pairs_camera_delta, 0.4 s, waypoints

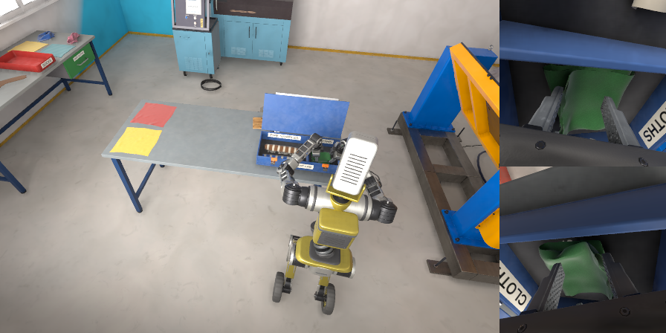R 558 -62 1887, -20 39 90, -17 89 -43, 52. L 462 -71 1893, 24 48 84, 16 -88 45, 52. Base. Camera 1386, 2 -68 -73

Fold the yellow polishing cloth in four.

R: position x=+42 y=-93 z=-102 rotation rx=+3.7 ry=+5.1 rz=-2.5 | L: position x=-32 y=-108 z=-92 rotation rx=+7.2 ry=-3.4 rz=+1.5 | base forward=+0 left=+0 turn_left=+0.0
